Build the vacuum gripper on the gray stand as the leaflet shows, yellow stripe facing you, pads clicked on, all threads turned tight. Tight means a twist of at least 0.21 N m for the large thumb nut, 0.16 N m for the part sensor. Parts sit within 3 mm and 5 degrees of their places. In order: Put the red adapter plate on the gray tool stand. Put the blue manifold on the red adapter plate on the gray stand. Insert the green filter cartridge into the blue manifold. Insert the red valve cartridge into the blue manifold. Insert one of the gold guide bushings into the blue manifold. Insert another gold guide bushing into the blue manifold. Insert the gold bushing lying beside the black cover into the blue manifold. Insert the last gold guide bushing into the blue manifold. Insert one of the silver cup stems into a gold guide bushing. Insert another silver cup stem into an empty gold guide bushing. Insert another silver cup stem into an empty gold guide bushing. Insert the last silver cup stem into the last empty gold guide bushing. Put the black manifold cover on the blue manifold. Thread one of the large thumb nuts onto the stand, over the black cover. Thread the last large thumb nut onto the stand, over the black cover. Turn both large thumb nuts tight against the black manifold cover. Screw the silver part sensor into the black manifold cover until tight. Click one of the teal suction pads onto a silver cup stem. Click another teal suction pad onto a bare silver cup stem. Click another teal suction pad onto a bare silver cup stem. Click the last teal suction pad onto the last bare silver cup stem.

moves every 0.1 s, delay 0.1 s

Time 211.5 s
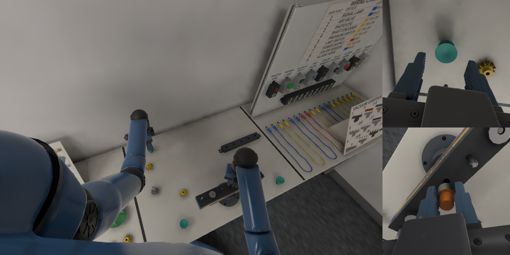C552 R544689320500600500403500525026e551652243 L438708383500600500540500409058e446642304

L500500500
hold
hold
R500500499
hold
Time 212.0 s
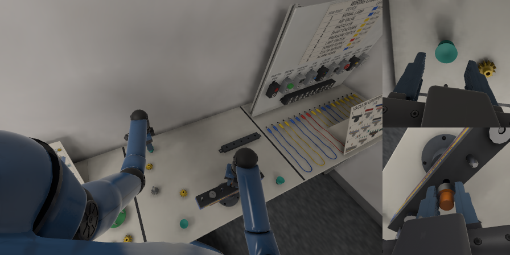C552 R544689319500600500403500525026e551652243 L438708383500600500540500409058e446642304

hold
R500499499
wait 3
R500502500499500500500
R500505500
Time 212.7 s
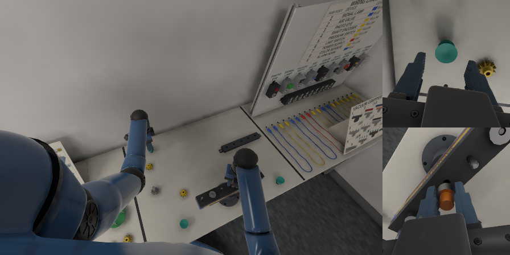C552 R544689319500600500403500525026e551652243 L438708383500600500540500409058e446642304

R500505501
R500505500
R500505500
R500505500
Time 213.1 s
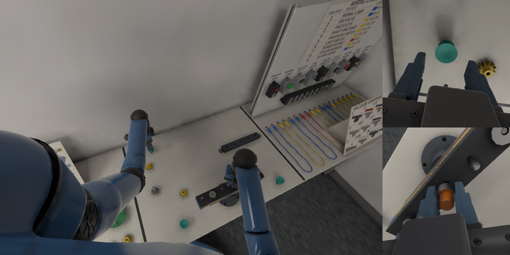C552 R544692319500600499403500525026e551652242 L438708383500600500540500409058e446642304

R500505500
R500506499
R500505499
hold
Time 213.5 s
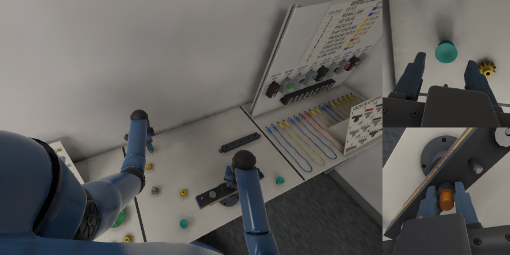C552 R544694319500600499403500525026e551652242 L438708383500600500540500409058e446642304

hold
R501502500499523500500 L500510500
R501502500499545500500 L501521500
R501502500500553499500 L501524500501499501500
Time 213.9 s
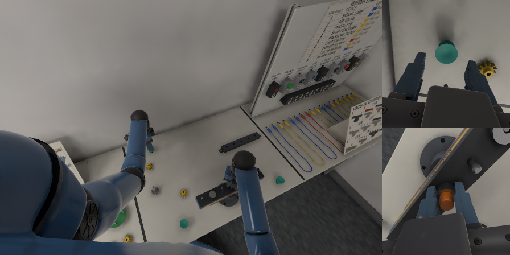C552 R544694320500600499412500548026e552652243 L438711383500600500540500409058e446642305

R501502500500554499500 L500522501
R501502499500554499500 L500520501500500500500
R501502499499553499500 L500516501500500500467
R501502499499553499500 L500511500
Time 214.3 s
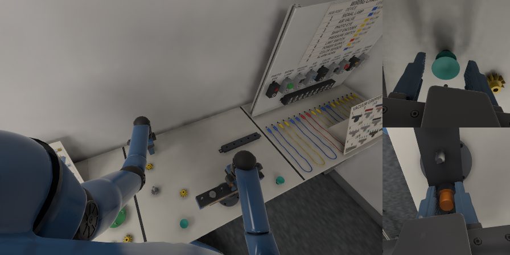C552 R544694320500600499475501597026e552652242 L438721383500600500541500409058e446640307

R501501499499554499500 L501506499
R501501499499554499500
R501502499499554499500 L500500500
R501502499499554499500
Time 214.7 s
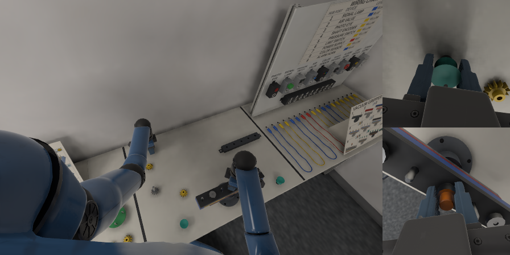C552 R544694320499600499553501585026e552652242 L438723383500600500541501409036e446640307

R501502499499553499500
R501502499499553499500
R501502499499554499500
R501502499499554499500
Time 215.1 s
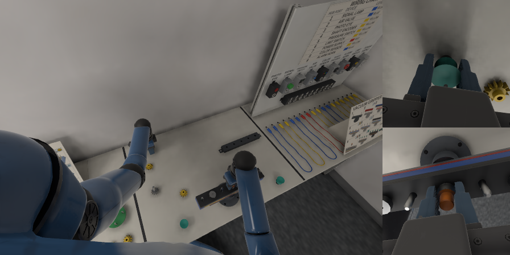C552 R544694320500600499598500519026e552652242 L438723383500600500541501409036e446640307

R501502499499553499500
R501501499499553499500
R501501499499554499500
R501501499499554499500
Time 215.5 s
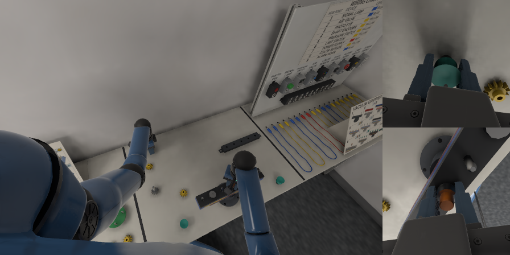C552 R544694320499600499581500441026e552652242 L438723383500600500541501409036e446640307

R501501499499553499500
R501501499499553499500
R500501499499553499500
R500501499499553499500
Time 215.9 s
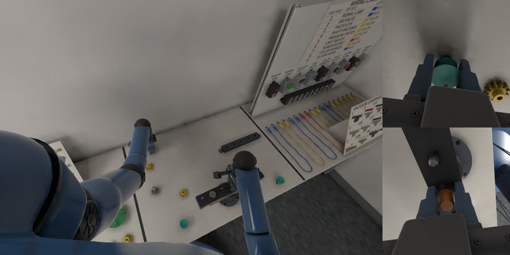C552 R544695320499600500512500401026e552652242 L438723383500600500541501409036e446640307

R501501499499553499500
R501501499499553499500
R501502499499554499510
R500502499499554499500
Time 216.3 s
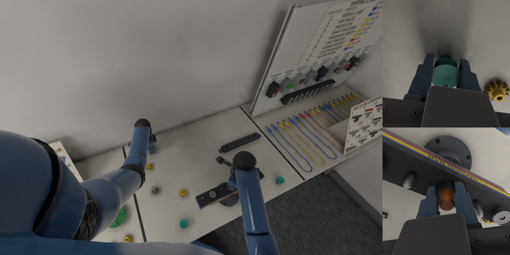C552 R544695320500600500435500424026e552652242 L438723383500600500541500409036e446640307

R500502499499549499500
R501502500499530499500
R501501500499510500500
hold
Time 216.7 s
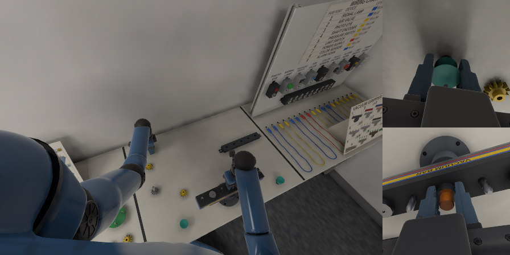C552 R544695320500600499404500471026e551652242 L438723383499600500541501409036e446640307

hold
R500501500
hold
hold
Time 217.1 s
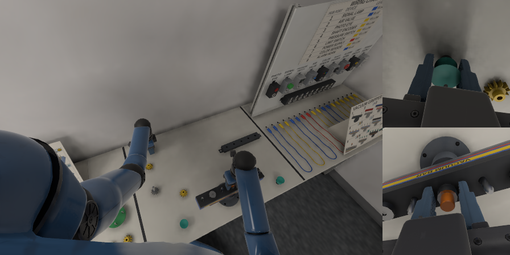C552 R544695319500600499404499472036e551652242 L438723383499600500541501409036e446640307

hold
hold
hold
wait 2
R500499500500477500500 L501490499
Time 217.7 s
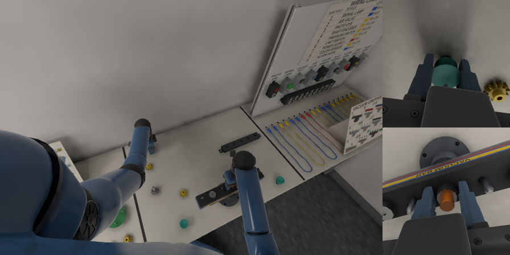C552 R544695320500600499404499471036e551652242 L438723383499600500541501409036e446640307

R500499500500454500500 L504478498
R500499500500447501500 L513470494
R500499500500446501500 L524467489
R500500499500446501500 L533470484
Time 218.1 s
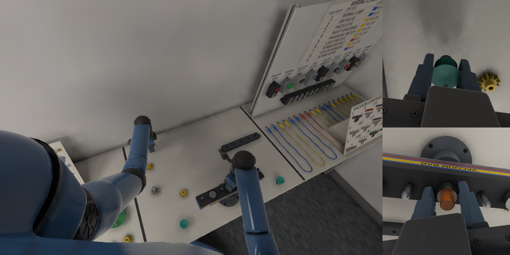C552 R544695320500600499442499419036e552652242 L442713381499600501541501409036e449644300

R500500499500446501500 L540475482
R501500500500446500500 L544481480
R501499500500446500500 L545487479
R500499500500446501500 L546491479
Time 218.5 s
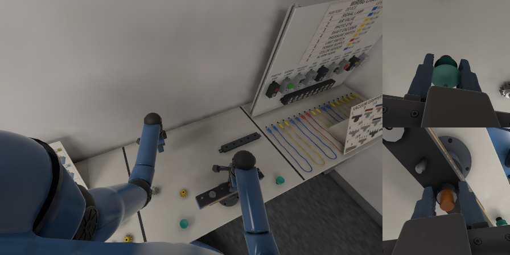C552 R544695320500600499522499402036e551652242 L460703373499600501541501409036e454648292

R499500500500446501500 L547493479
R500500500500446501500 L547496478
R500500500500446501500 L547499479
R500499500500446500500 L546502479
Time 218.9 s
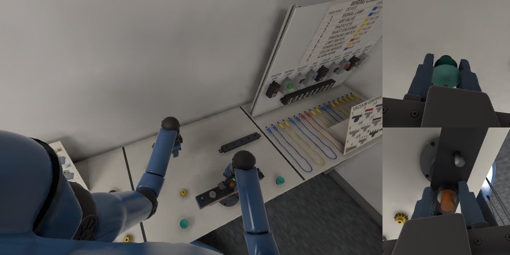C552 R544695320500600499587500451036e551652242 L481700363499600501541501409036e460649286

R500499500500446500500 L546504479
R500500500500446501500 L545506480
R500500500500446501500 L541509481
R500500499500446500500 L531510486
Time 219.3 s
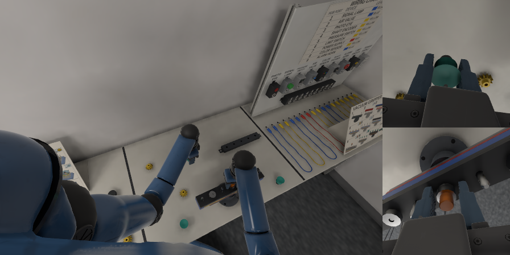C552 R544695320500600499595501532036e551652242 L501702354499600501541501409036e464649283

R500499499500446500500 L520509491
R500499500500446501500 L509505496
R499499500500446501500 L502501499500501499500
R499500500500446500500
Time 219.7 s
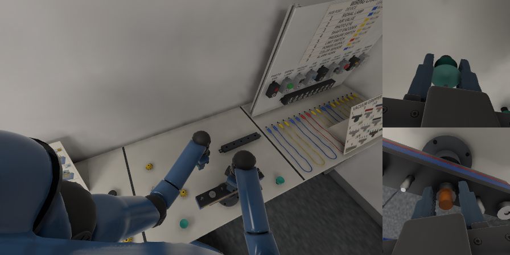C552 R544694320500600499540501592036e551652242 L508706351499600500541501409036e466649283

R500500500500446500500
R500500500500446501500
R500499500500446501500 L500500500
R500499500500446500500
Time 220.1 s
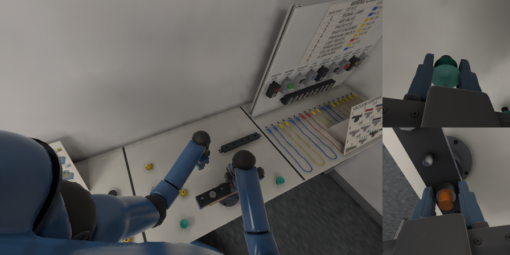C552 R544694320500600499459501591036e551652243 L508706351500600500541500409036e466649283

R500499500500446500478
R500500500500446501500
R500500500500450501500
R500500499500469500500
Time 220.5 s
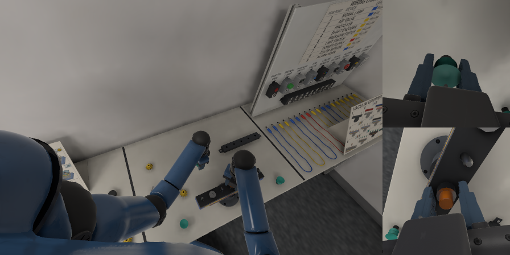C552 R544694320500600499405500531036e551652243 L508706351500600500541500409036e466649283

R500500499500490500500
hold
R500500499500500500500
hold
hold
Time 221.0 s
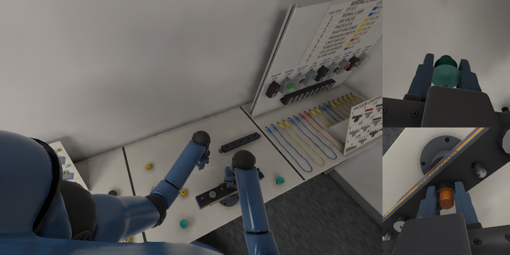C552 R544694320500600499401500513025e551652242 L508706351500600500541500409036e466649283

R500500499500523500500
R500500499500547500500
R500500499500554499500
R500500499500554499500
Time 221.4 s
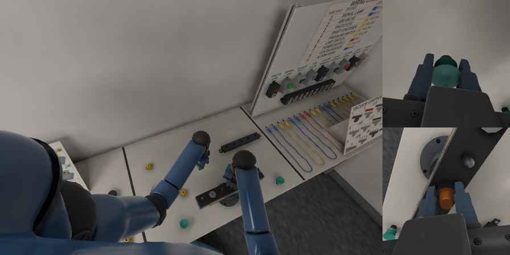C552 R544694320500600499424501564025e551652242 L508706351500600500541500409036e466649283

R500500500500554499500
R500500500500554499500
R499500500500554499500
R499500500499554499500
